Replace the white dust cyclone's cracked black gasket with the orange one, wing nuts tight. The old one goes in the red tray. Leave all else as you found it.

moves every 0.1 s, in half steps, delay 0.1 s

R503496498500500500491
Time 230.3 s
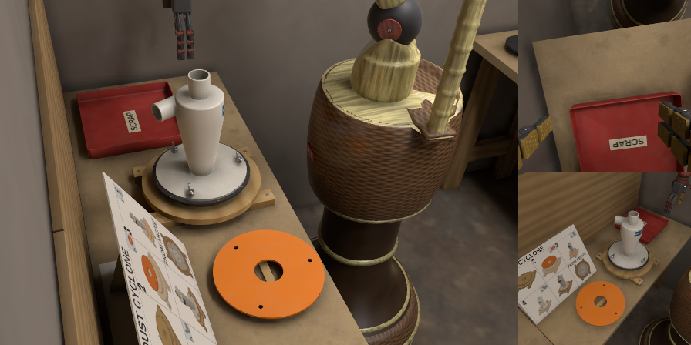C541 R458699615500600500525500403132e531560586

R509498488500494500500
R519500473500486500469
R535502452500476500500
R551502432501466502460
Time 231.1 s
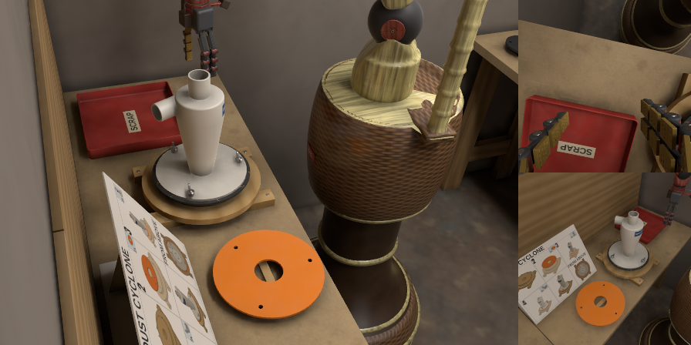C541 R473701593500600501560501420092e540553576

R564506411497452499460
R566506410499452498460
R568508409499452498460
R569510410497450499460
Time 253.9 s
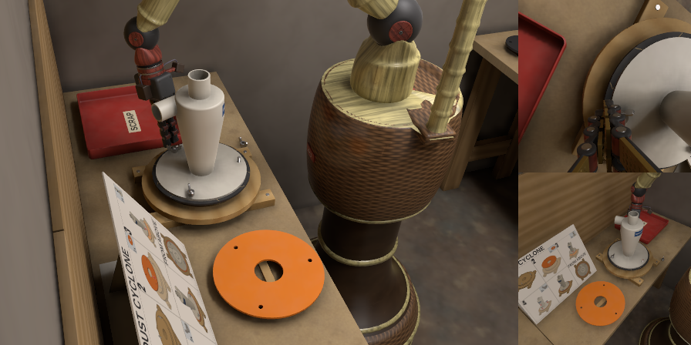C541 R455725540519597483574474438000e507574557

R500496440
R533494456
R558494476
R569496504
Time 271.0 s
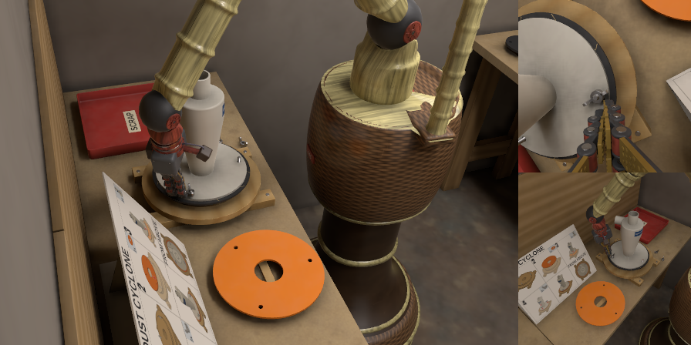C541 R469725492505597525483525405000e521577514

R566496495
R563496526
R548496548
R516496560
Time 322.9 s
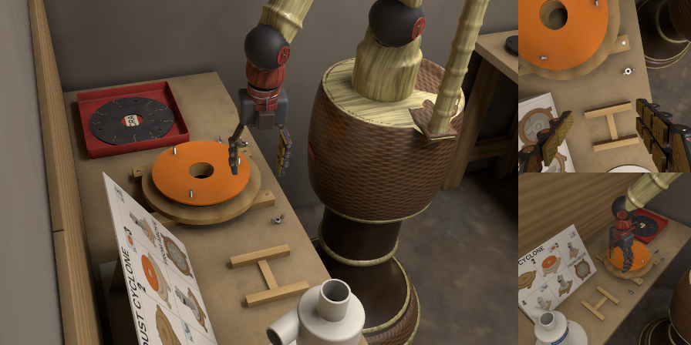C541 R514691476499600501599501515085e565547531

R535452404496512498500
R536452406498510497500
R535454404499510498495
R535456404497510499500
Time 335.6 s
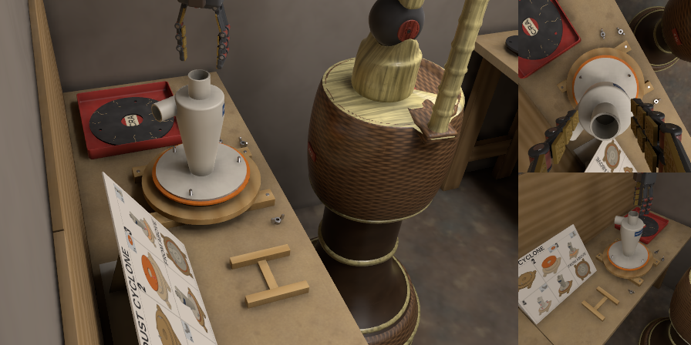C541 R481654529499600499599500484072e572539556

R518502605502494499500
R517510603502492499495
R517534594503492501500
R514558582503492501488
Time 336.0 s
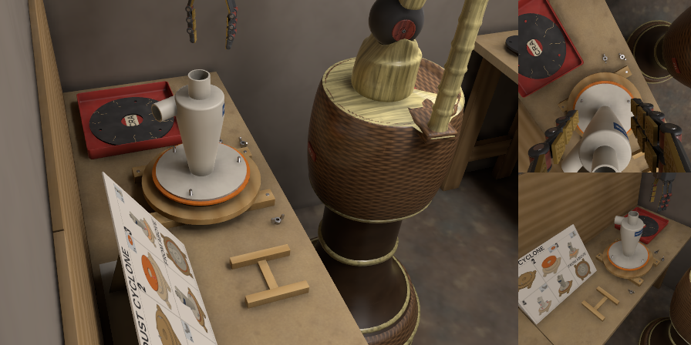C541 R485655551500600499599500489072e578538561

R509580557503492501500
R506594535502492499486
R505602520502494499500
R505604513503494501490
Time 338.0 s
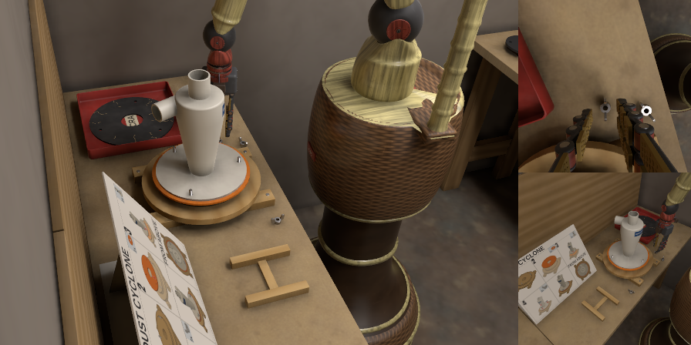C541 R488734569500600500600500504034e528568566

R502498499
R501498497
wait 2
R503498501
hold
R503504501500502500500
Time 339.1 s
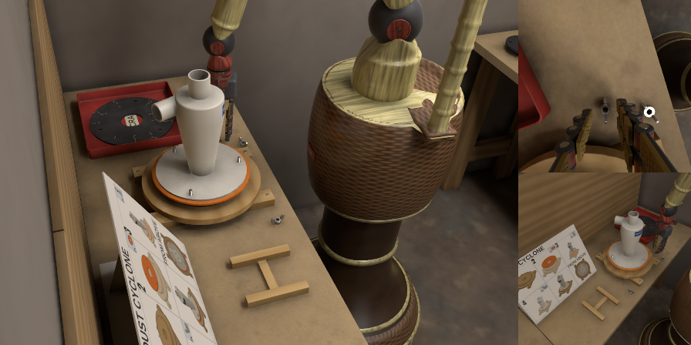C541 R488738568500600500600500502034e525571566

R504522500
R504516500
hold
R500498500
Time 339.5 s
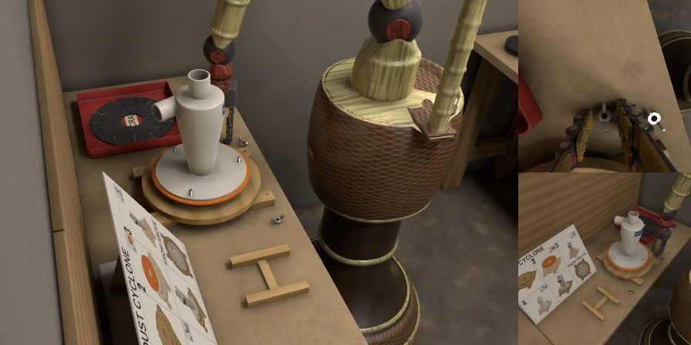C541 R488743568500600500600500502034e522575566

R500498500500502500466
hold
hold
hold
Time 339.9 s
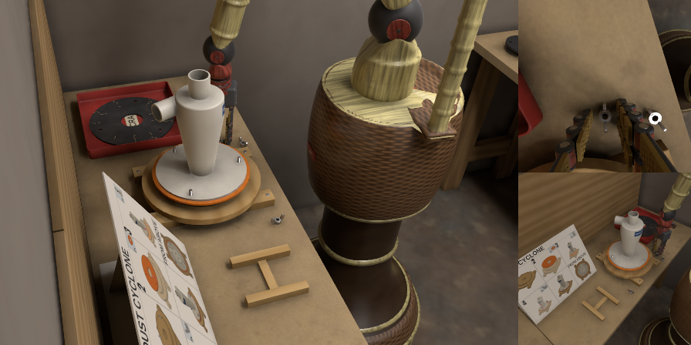C541 R488743568501600500600499501034e522575566

hold
R503498501
hold
hold
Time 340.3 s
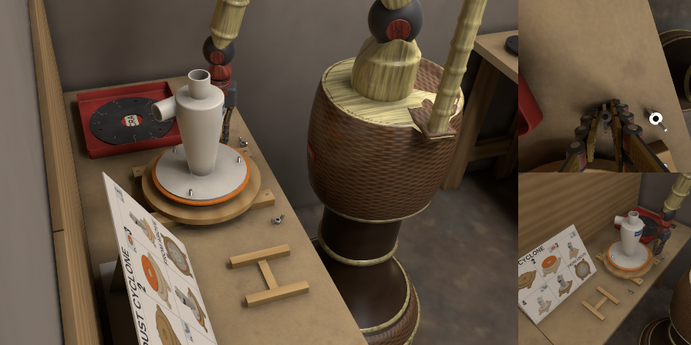C541 R488744568500600500600500501016e522575567

hold
hold
hold
hold
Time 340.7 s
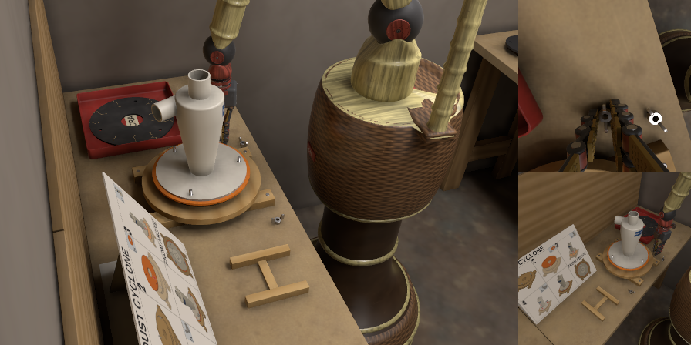C541 R488744568500600500600500501015e522575567

R502476499
R502450499
R500422500
R502408499500496500500
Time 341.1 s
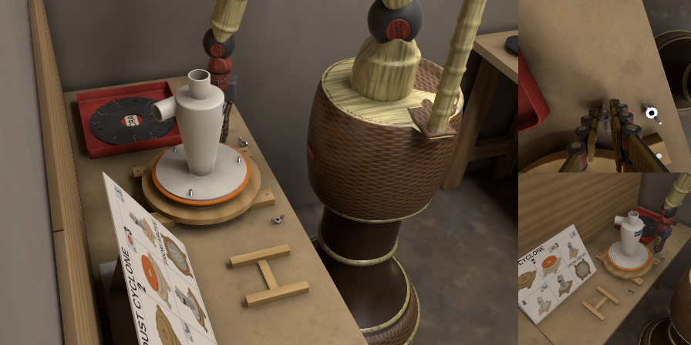C541 R488737568500600500600500501015e525571566

R483406487497482499500
R464418472495466496500
R444448458493450492500
R432478449491438492500
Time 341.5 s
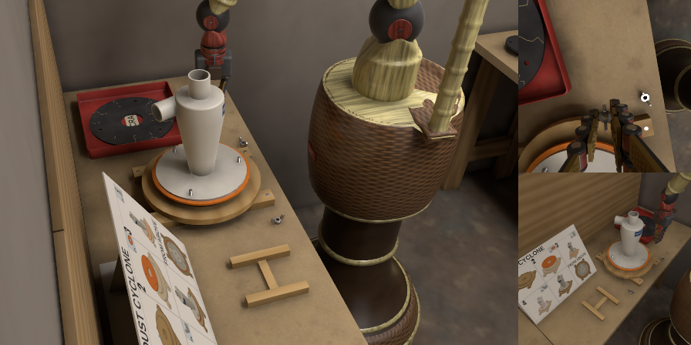C541 R483718564501600498598500519015e536560564

R430494446489434493500
R433496446488434495500
R441498441488440500500
R456500435488450500500
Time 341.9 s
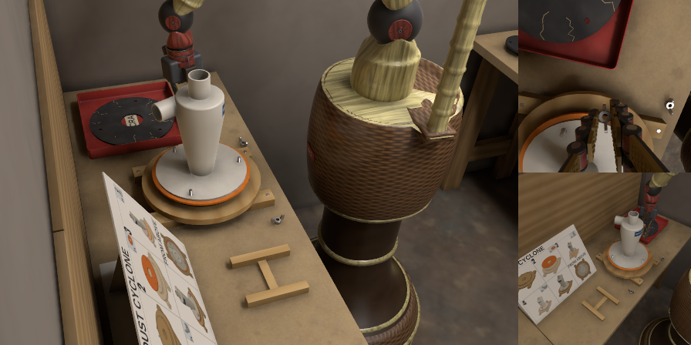C541 R467717553509599493578497563015e527565560

R479502436493470499500
R499504441496486500500
R510504448
R511502459
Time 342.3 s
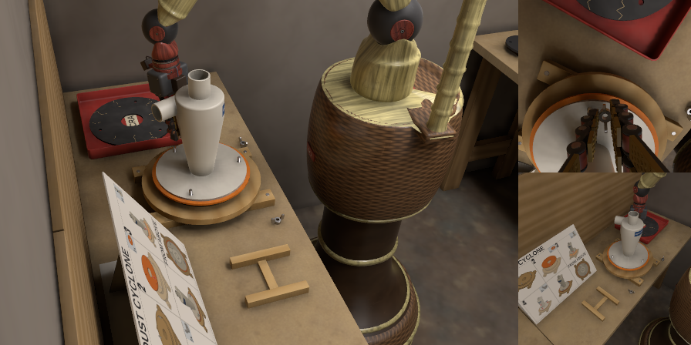C541 R463719539511599491564500577015e522569554

R508500477
hold
hold
hold
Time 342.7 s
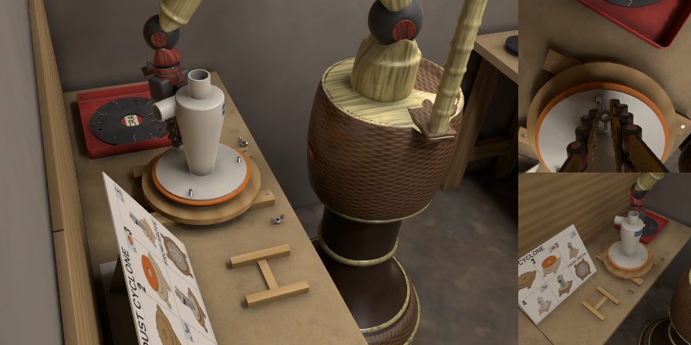C541 R464719535511599491564500577015e523569552

hold
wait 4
R499498503501500502500
R495500503502500503500
R491500500503500505500
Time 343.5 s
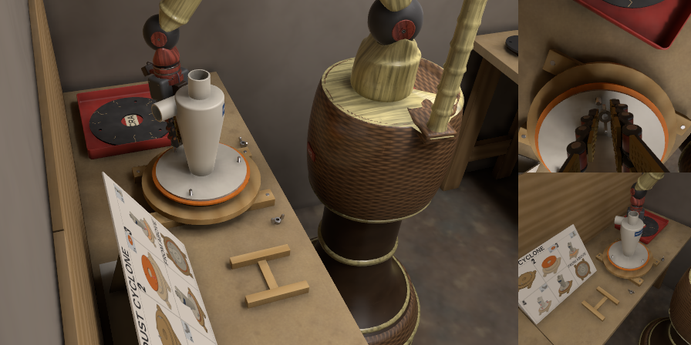C541 R464719535511599491564500577015e523569552

R490500499505500504500
R493502499505500504500
R491502500503500505500
R494504501503500505500
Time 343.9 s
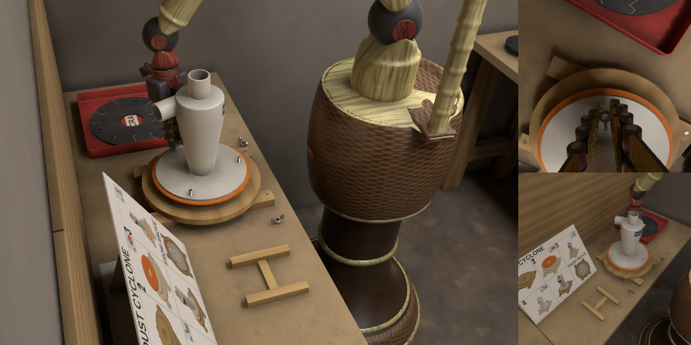C541 R462720535508600494564500577015e522569550

R498506501
R503508501
R501508502
R502508503
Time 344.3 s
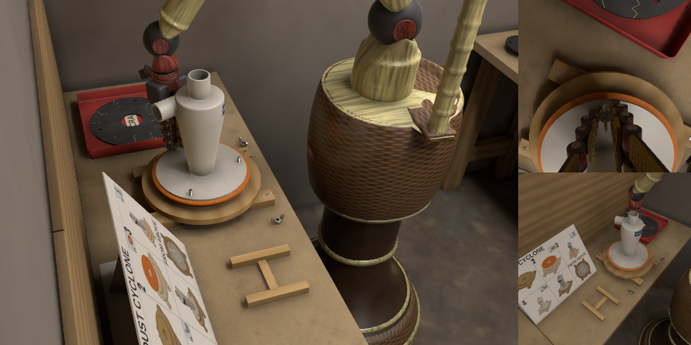C541 R461722535505600495564500577015e522570550

R502508503
R503506501
hold
hold
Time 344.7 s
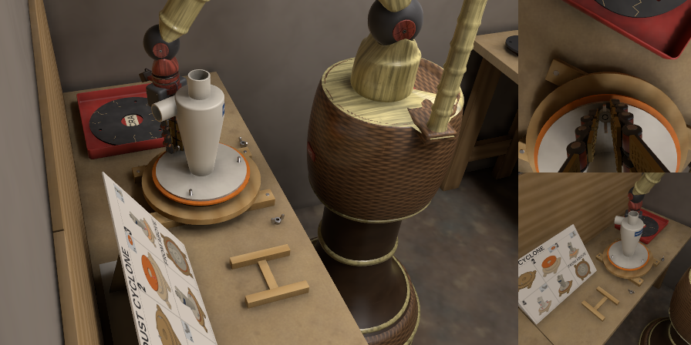C541 R461724535505600495564500577015e520572549

R501498502500500500513
hold
hold
hold
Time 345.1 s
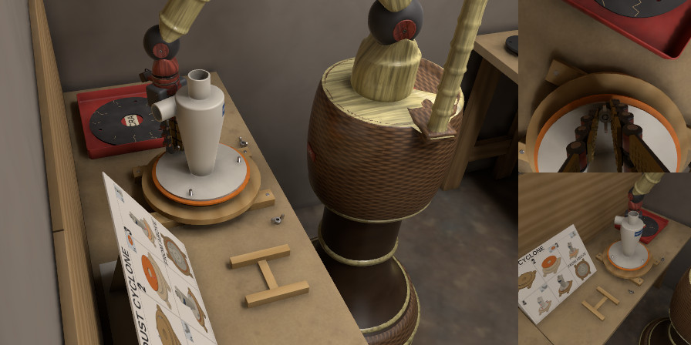C541 R461724535505600496564500577018e520572549

hold
hold
R503486501499500498500
R503466501496500498500
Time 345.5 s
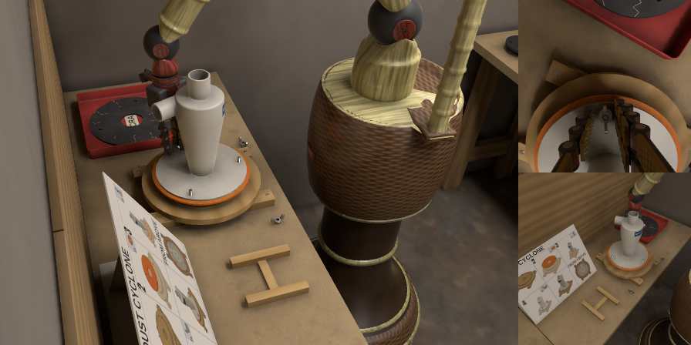C541 R461724535506600495564500577028e520572549

R500462500497514495496
R499474498498536492500
R496490493500552491492
R495496491501558490500
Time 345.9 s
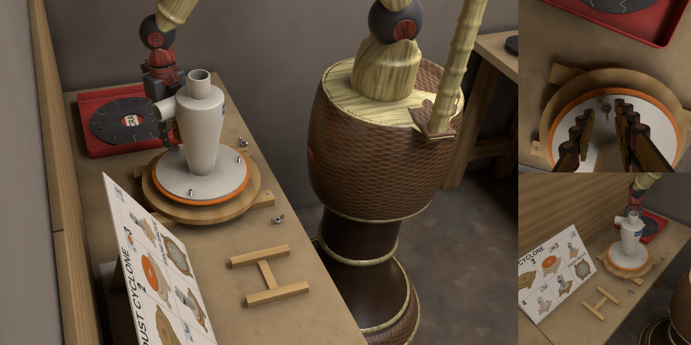C541 R460718534509599492577498564027e522569551

R495498491503560489491
R493496492504560491500
R495496491504560491495
R498496492503560489500
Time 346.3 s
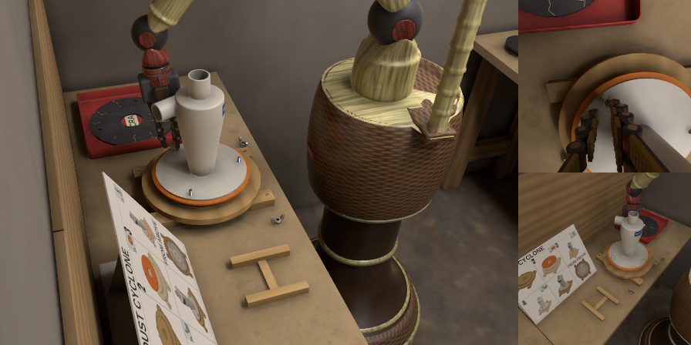C541 R459718532512599490597490524015e520571550

R495496491503560489496
R495496491505560488500
R495498491505560488500
R495498491505560488500
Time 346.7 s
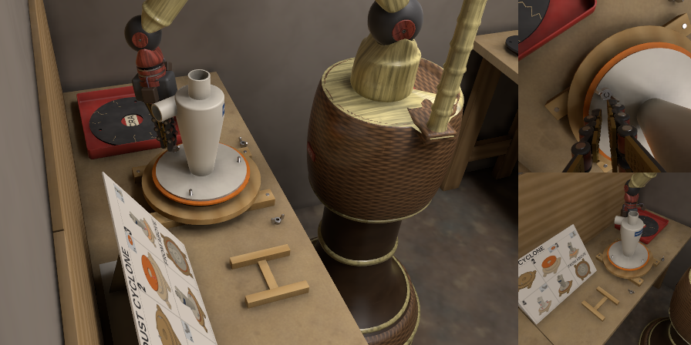C541 R457718530516598487596482478008e517572550

R496496493505554488492
R497496495506546490500
R498496497504534491500
R501496497501520495500
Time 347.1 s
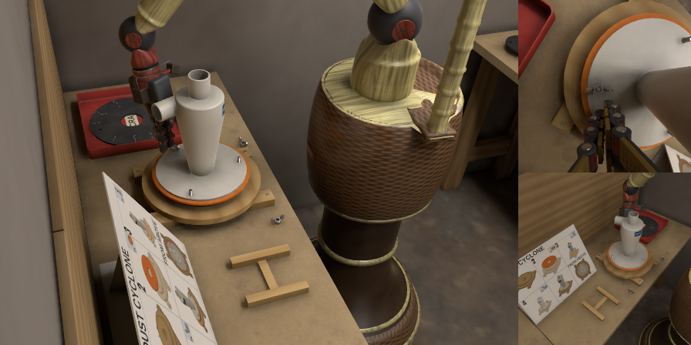C541 R456718528519597485579476443000e515574550

R500498500501510497500
R503498501500504500500
hold
hold
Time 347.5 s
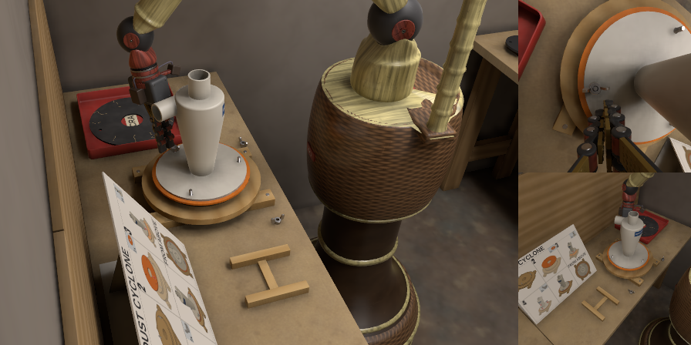C541 R456718528519597484574475437000e514574550

R501496502
R501502502
R501514502
R503522501
R501522502
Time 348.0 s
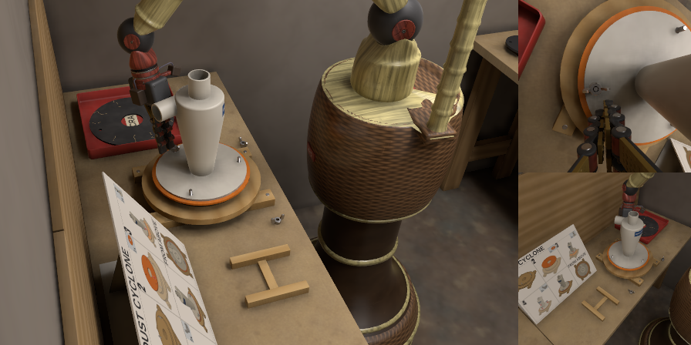C541 R456720528519597484574475438000e514575550

R491514512
R474504535
R480498553
R512498562
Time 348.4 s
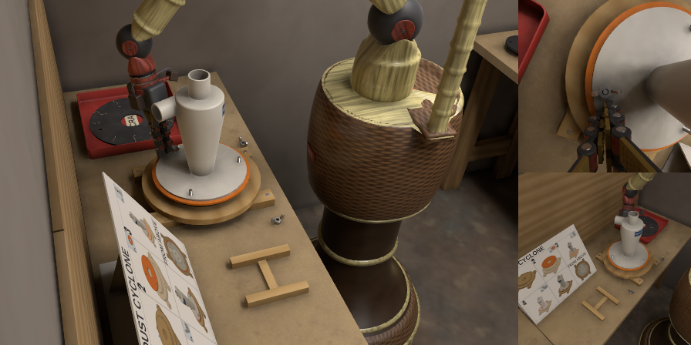C541 R453724531519597484574475438000e511579551

R543498559
R556496553
R557496527
R557498486
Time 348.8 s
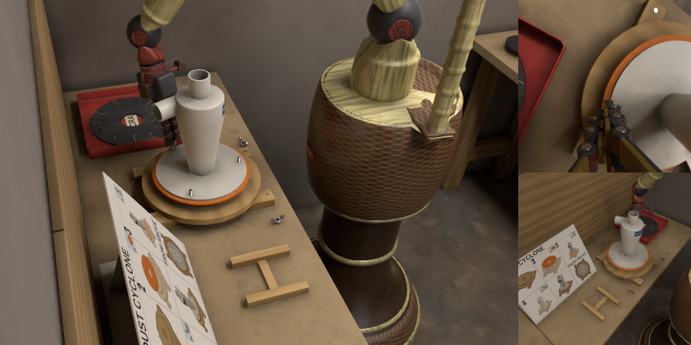C541 R459724543519597484574475438000e514575558

R541500451
R519500432
R486498434
R459496448
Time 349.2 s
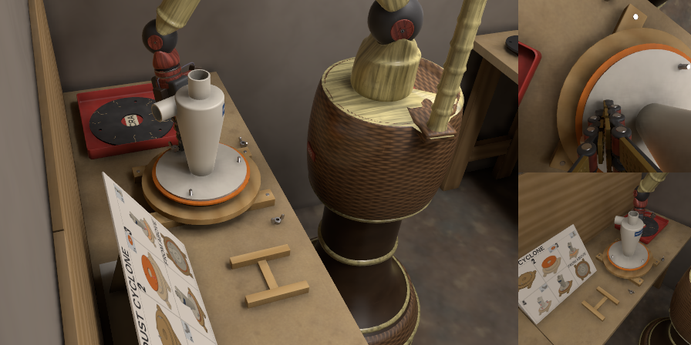C541 R467724536519597484574475438000e517573554

R445496472
R435496498
R449498527
R477498552
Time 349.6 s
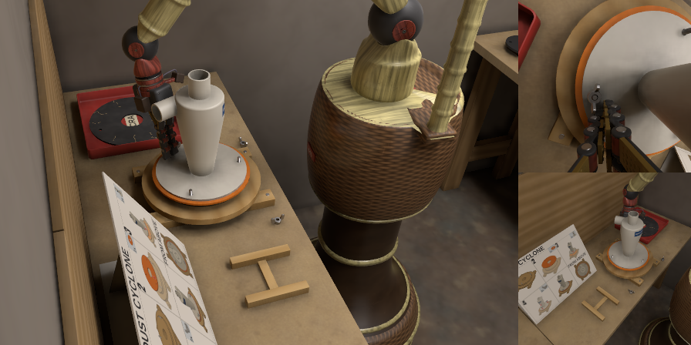C541 R456724529519597485574475438000e512578550

R507496565
R536496567
R554496550
R561496523
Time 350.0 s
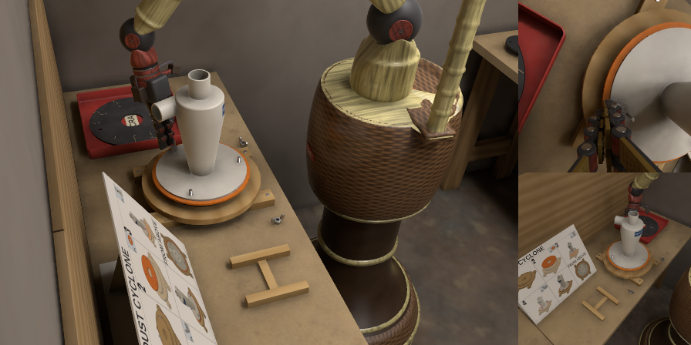C541 R456724540519597484574475438000e512577557

R556498489
R541500456
R522500437
R491498432
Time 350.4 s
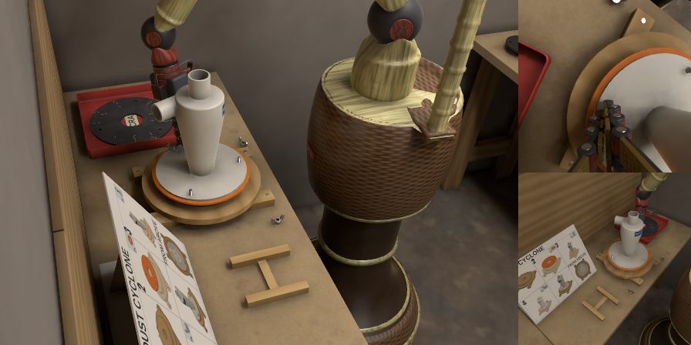C541 R467724539519597484574475437000e517573556

R462496446
R441498469
R436496500
R442498531
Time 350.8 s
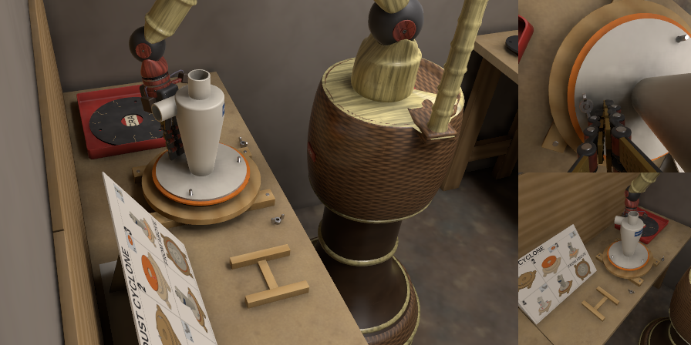C541 R460724528519597485574476438000e514577550

R472496553
R508496562
R542496561
R554496559
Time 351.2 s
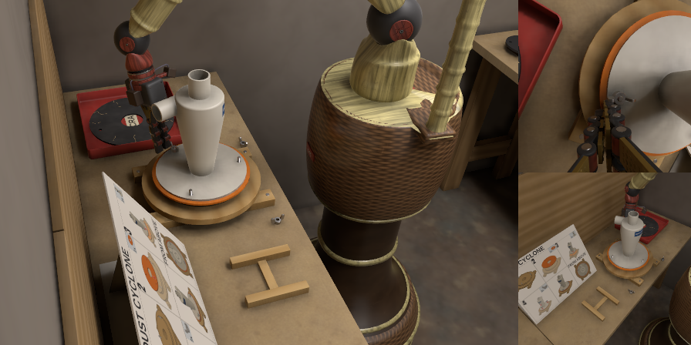C541 R453725536520597484574475438000e511579554

R557498532
R556498489
R543500455
R522498434
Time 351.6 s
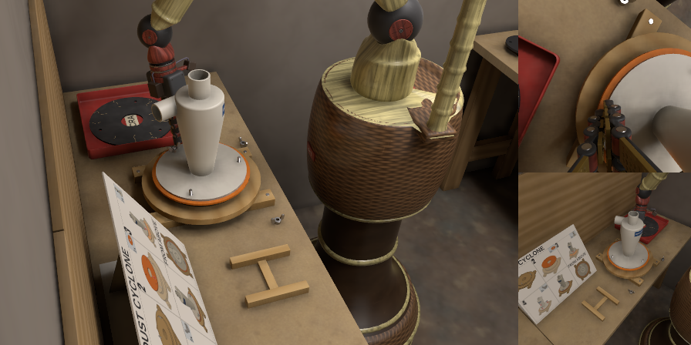C541 R465724543518597483574475438000e516574558

R492498433
R464498445
R444498470
R434496496
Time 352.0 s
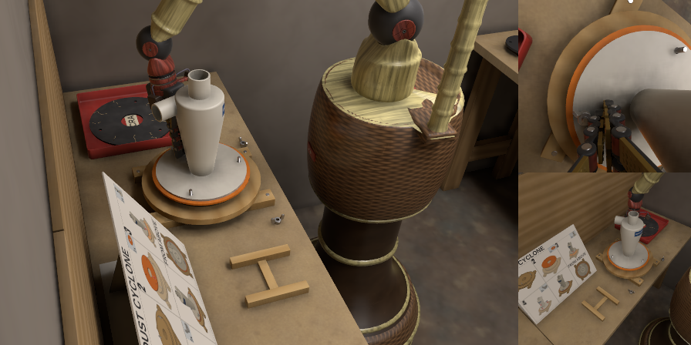C541 R464725530519597485574476437000e515575550

R445498525
R472496548
R503494563
R533496566
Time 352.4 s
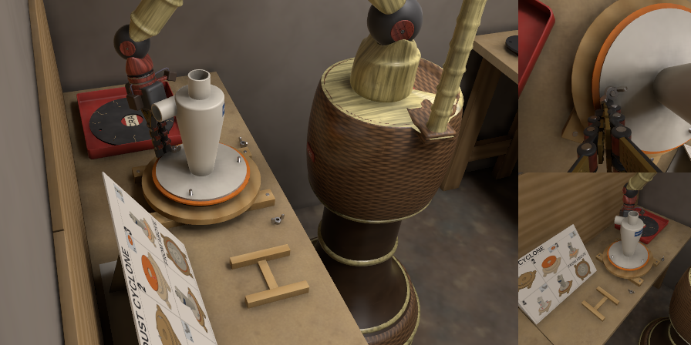C541 R453725533520597484574475438000e510580553

R553496553
R561498527
R554498494
R543500459
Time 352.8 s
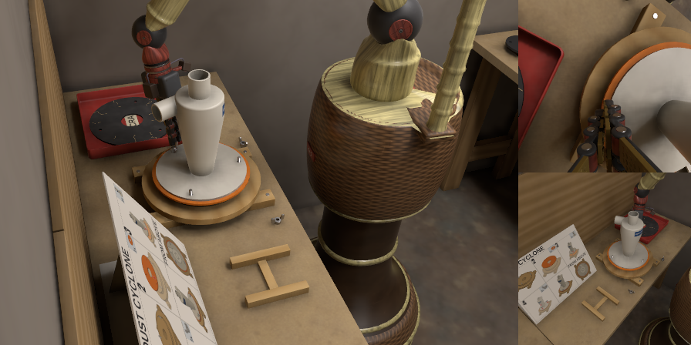C541 R462725543519597483574475438000e515575558

R523498439
R494498432
R466498444
R445498464
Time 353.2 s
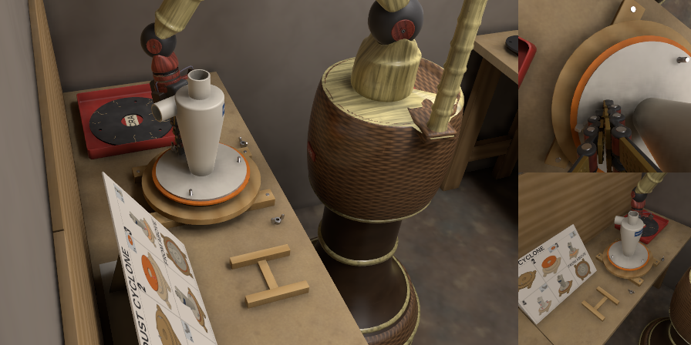C541 R466725533519597484574476437000e517574552

R434496494
R439496526
R458484535
R481462523
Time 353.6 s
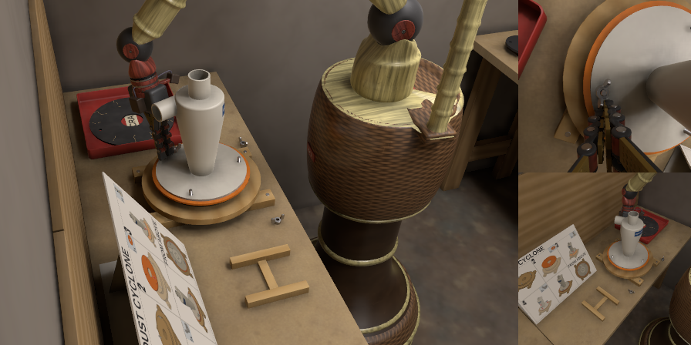C541 R454725530520597485574475438000e510580551

R502456508498488504510
R511466503496468509507
R513482502494450510510
R513494502494440513500
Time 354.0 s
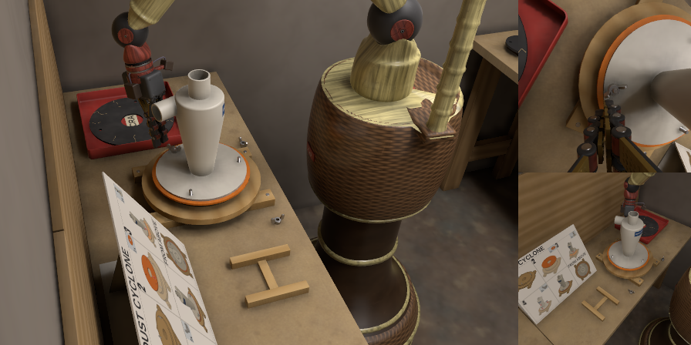C541 R452718533518597484581476447000e513576553

R514500504494438513514
R516500504494436513500
R515496505494436513515
R515498505494436513500
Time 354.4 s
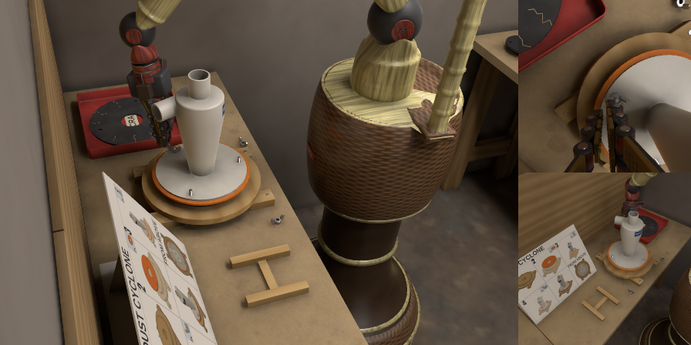C541 R455718534515598487598483490007e516574552

R515498505495436512511
R515500505494436510500
R514498504494436510507
R515498505497436511500
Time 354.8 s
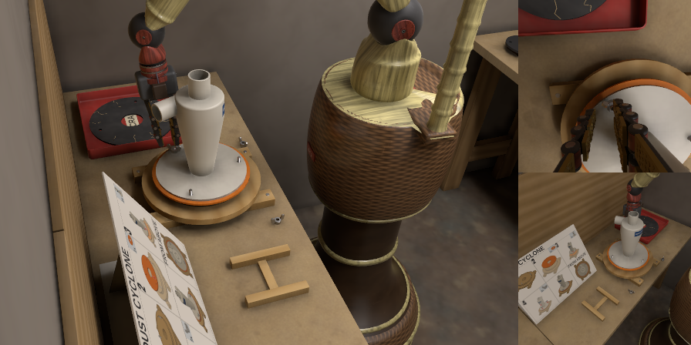C541 R457718534512599490592493539024e519572552

R515498505499440510505
R513496502498448508500
R510498501499462505500
R506498503499478503500
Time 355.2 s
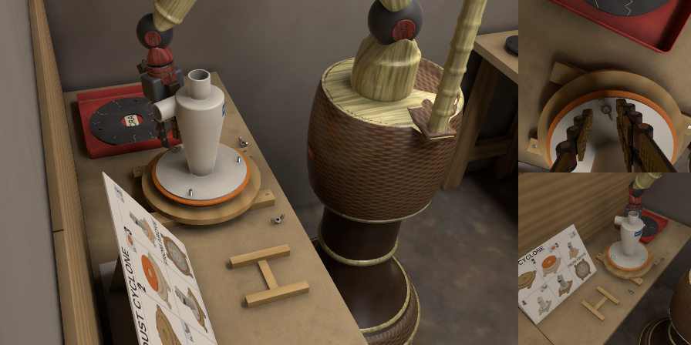C541 R460718535509599492566500575032e522570551

R504498502498488501500
hold
hold
hold
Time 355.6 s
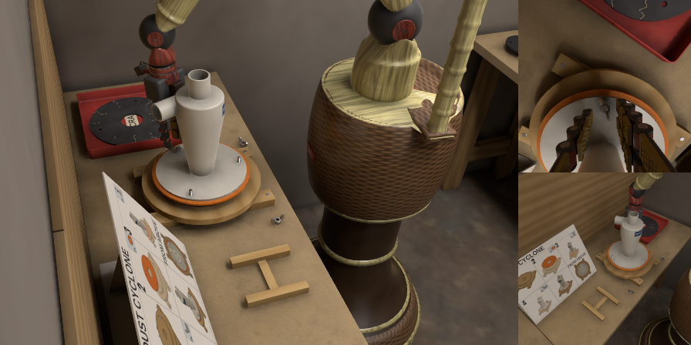C541 R461719535509599492557501582032e522570551

R503508501500496500500
R503520501501492502500
R501526502501494502500
R501524502
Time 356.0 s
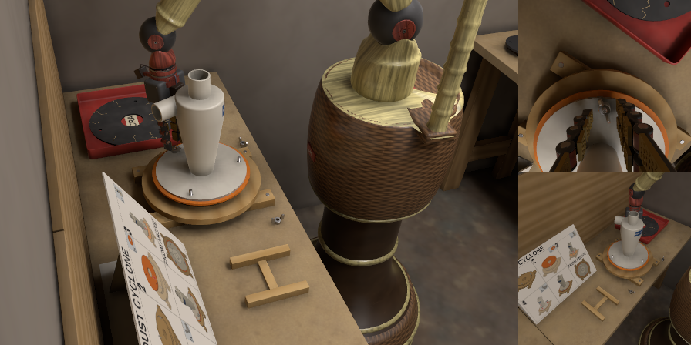C541 R461721535509599493555501584032e521571551

R503514501
hold
R501496502498500501500
R502496503498500501468
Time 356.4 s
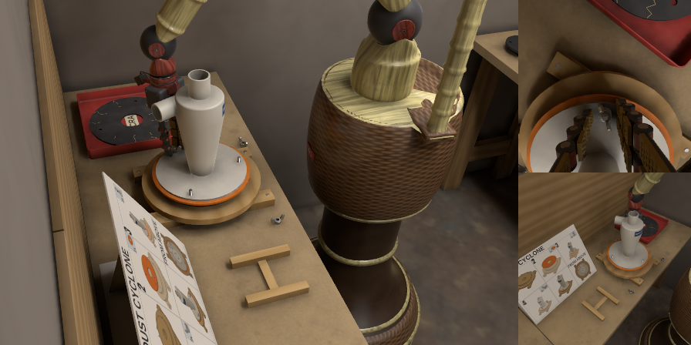C541 R461725535508599493554501584032e520573550

hold
hold
hold
hold
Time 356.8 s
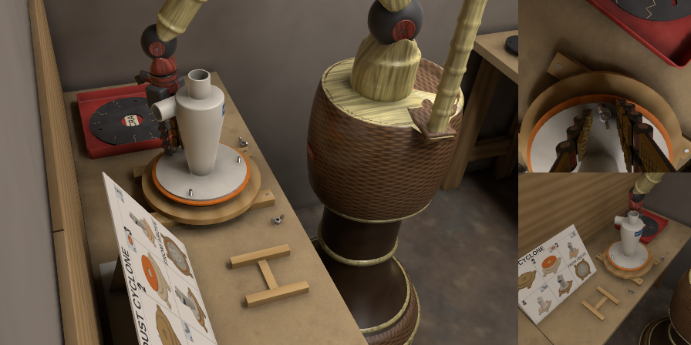C541 R461725535508599492554502584032e520573551

hold
hold
hold
hold
